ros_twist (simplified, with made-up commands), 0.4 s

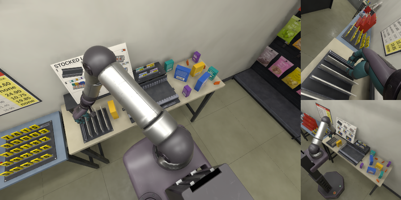R 501 322 75, 0 0 -100, 3 100 0, 13, tips 15 33 124, 24 61 125, 6 61 125, -9 40 66, -22 39 59. Base. Camera 3 124 901, 45 -24 -86, -47 -88 0

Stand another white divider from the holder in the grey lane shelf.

twist: {linear: {x: -0.002, y: 0.006, z: -0.022}, angular: {x: 0.00, y: 0.00, z: 0.00}}
gripper: {position: 0.013}
thumb: {thumb_x: 0.000, thumb_y: 0.000, thumb_z: 0.000}
index: {index_x: 0.000, index_y: 0.000, index_z: 0.000}
middle: {middle_x: 0.000, middle_y: 0.000, middle_z: 0.000}
ring: {ring_x: 0.000, ring_y: 0.000, ring_z: 0.000}
little: {little_x: 0.000, little_y: 0.000, little_z: 0.000}
cmd_vel: {linear: {x: 0.000, y: 0.000}, angular: {z: 0.000}}
